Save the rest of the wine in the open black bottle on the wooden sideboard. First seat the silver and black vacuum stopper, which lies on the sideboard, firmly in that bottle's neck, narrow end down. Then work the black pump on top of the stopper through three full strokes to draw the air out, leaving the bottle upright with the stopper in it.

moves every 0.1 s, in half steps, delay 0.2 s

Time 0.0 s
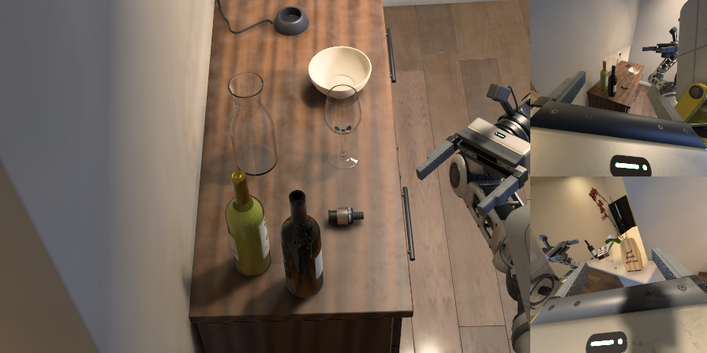C551 R547757442425507435437520575110e572821499 L536757354469507595594513530110e528813270

hold
R499506504502500498500
R496514511503502495500
R489524520505504493500
R484536529507508491500
R478552542510510484500
R473568555513512480500
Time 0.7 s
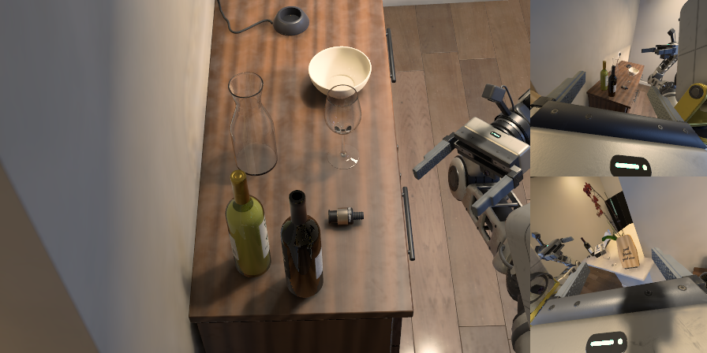C551 R545761445424512437439520577110e572822499 L536757354469507595594513530110e528813270

R470580564517514477500e520544487
R469586568518516475500e549548488
R469590570518516475500e563544488
R469592570518518475500e567538487
R471592570518518475500e573530486
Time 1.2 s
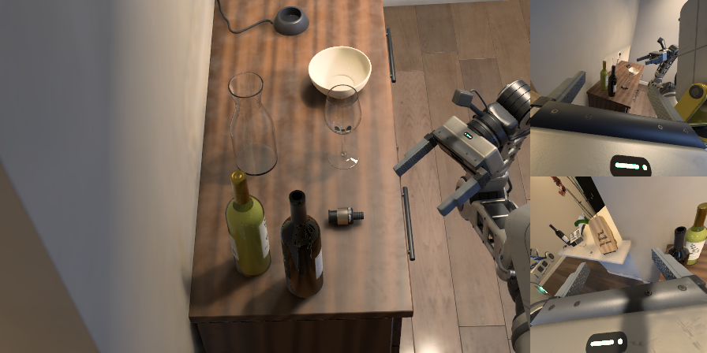C551 R537784463421538451455520587110e579835494 L536757354469507595594513530110e528813270

R473590569518516475492e579518487
R472590567516516475500e581508487
R472592567516516475492e581498489
R472594567518516475500e580482493
R474594567518516475492e562480496
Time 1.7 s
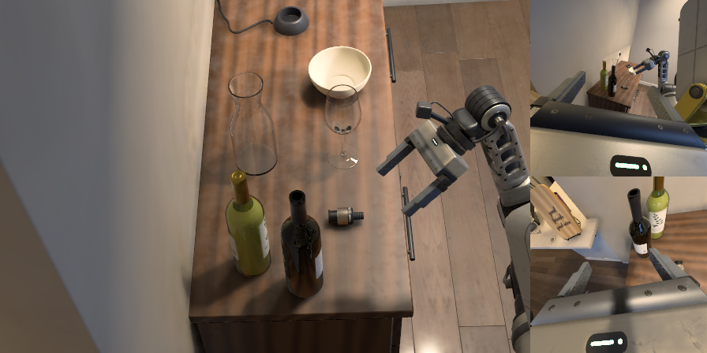C551 R529809482427562470473514595094e600840490 L536757354469507595594513530110e528813270

R476592565517516477500e536486498
R476594563517516477492
R476594563517516477500
R475594561517516477492
R477592556515514479500
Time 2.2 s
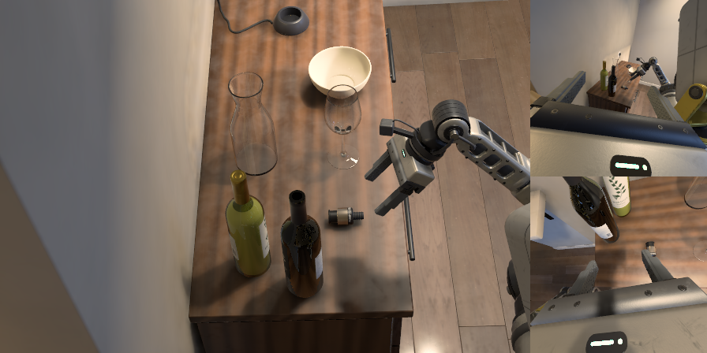C551 R524832498440579489487504599078e609837490 L536757354469507595594513530110e528813270

R478588554515514479492
R481576548513512482500
R486562537510510486500
R490544524507508491500
R492526515505506495500
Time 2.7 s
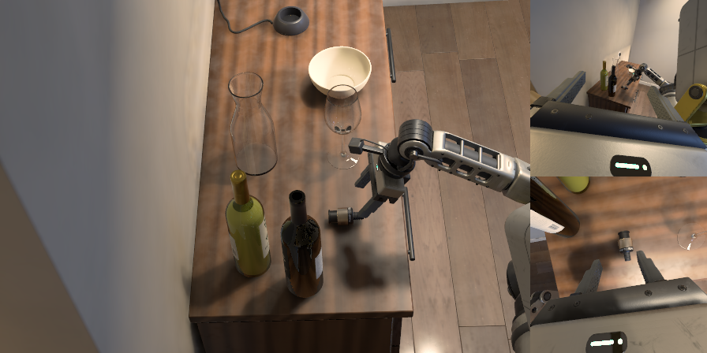C551 R519857513457590507499492600062e608832492 L536757354469507595594513530110e528813270

R495512509
hold
R498500500500500500500
hold
R500500498500500500491
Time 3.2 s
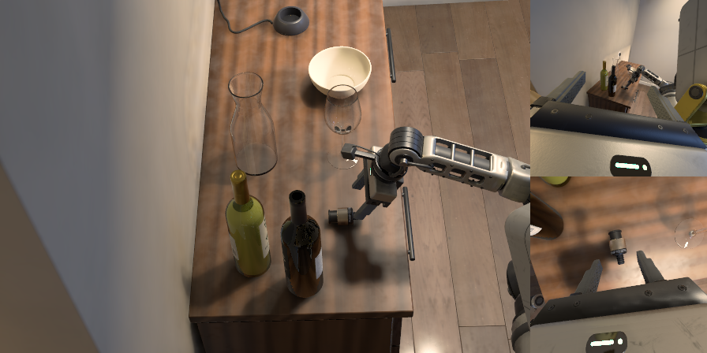C551 R518861516459591510502490599062e607831493 L536757354469507595594513530110e528813270

R500504498
R496510501
R490520504
R486532502
R484540503
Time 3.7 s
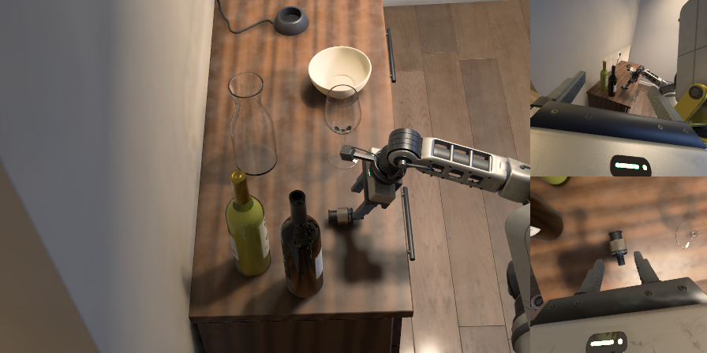C551 R517862516459591510502490599053e607831493 L536757354469507595594513530110e528813270

R483544505
R481542505
R483536505
R487528504
R492520501
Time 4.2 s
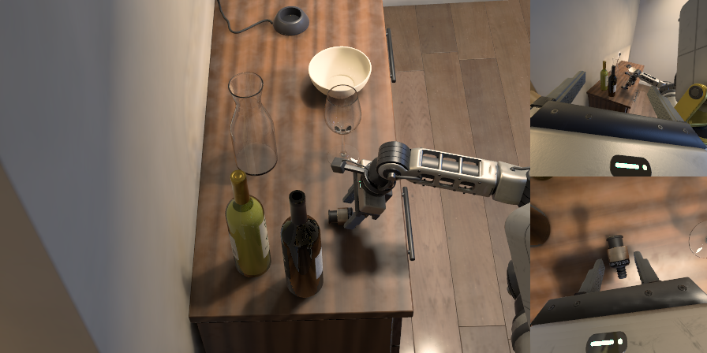C551 R512873517460591510502490599053e605832494 L536757354469507595594513530110e528813270

R496510501
R498504500
hold
hold
R500498500500500500460
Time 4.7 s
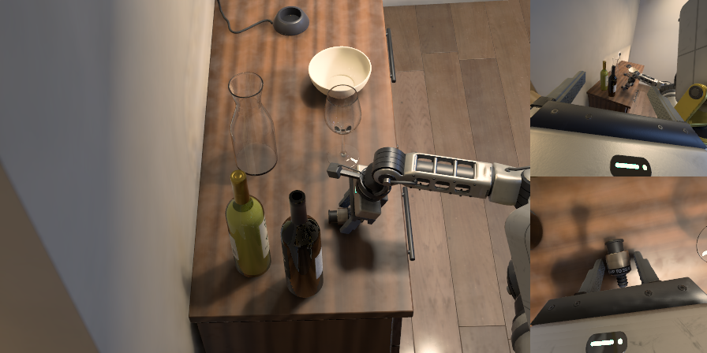C551 R511877517460591510502490599053e603832494 L536757354469507595594513530110e528813270

R500500500500500500460
R500500500500500500460
R500500500500500500490
R500500500500500500490
R500500500500500500490
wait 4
R500492500
R500480500498500502500
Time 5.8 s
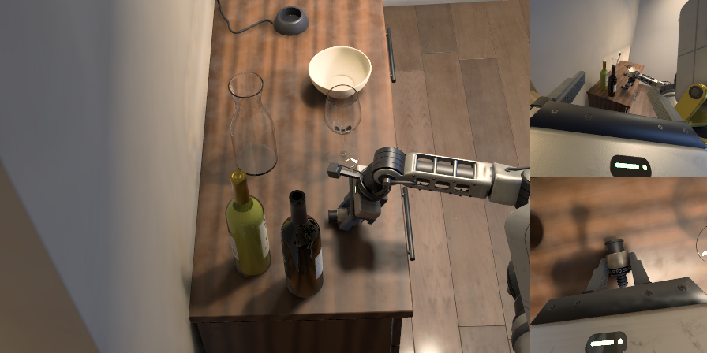C551 R511877517459591510502490599036e603832494 L536757354469507595594513530110e528813270

R500462500499498506500
R500444498497496509500
R497422494494494515500
R495410493492492524500
R492410489489490530500
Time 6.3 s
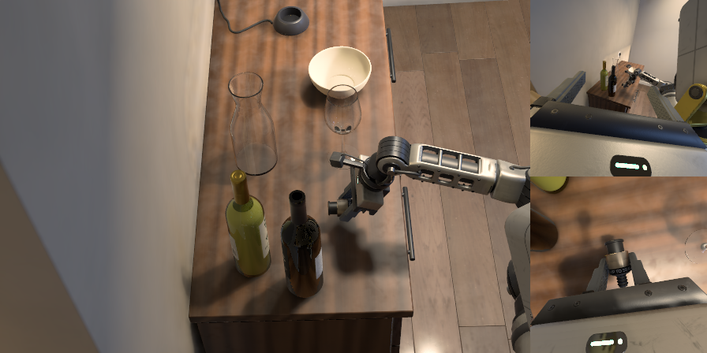C551 R510867517454589508500491600036e604832494 L536757354469507595594513530110e528813270

R490416487489488532500
R490422485489488534500
R490426485487488534500
R490428485487488534500
R490428485487488534500
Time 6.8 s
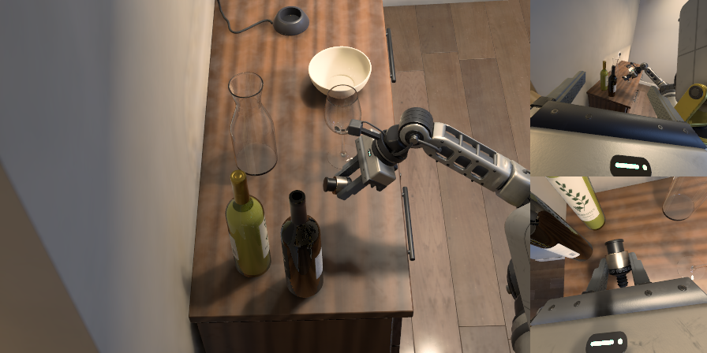C551 R508844514431572494492500600036e605836491 L536757354469507595594513530110e528813270

R491428485487488534500
R491426483487488534500
R491426483489488534500
R491428485489488534500
R491428485487488534500
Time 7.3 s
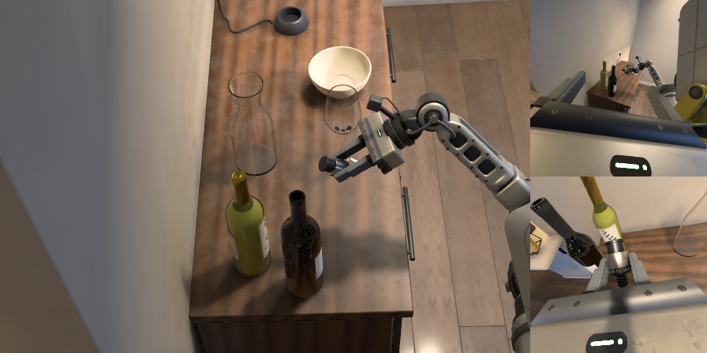C551 R506823509413545479479506598036e602841489 L536757354469507595594513530110e528813270

R489428484487488534500
R489430482487488534500
R489432480487488534500
R488436476489488534500
R485442470489488534500
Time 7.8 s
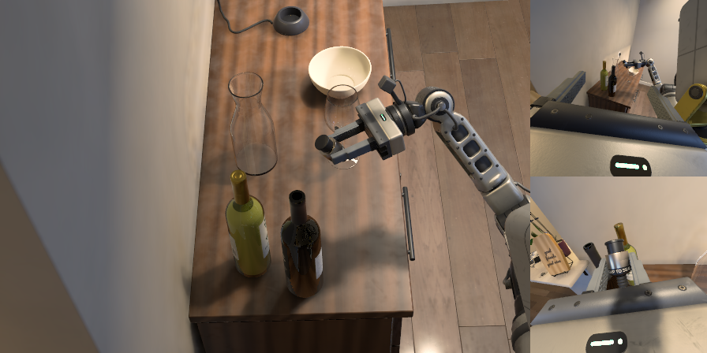C551 R503802504407508464465508593036e593846487 L536757354469507595594513530110e528813270

R479452461487488534500
R476460453487488534500
R470474442489488534500
R467486434489490532500
R469498436492492526500
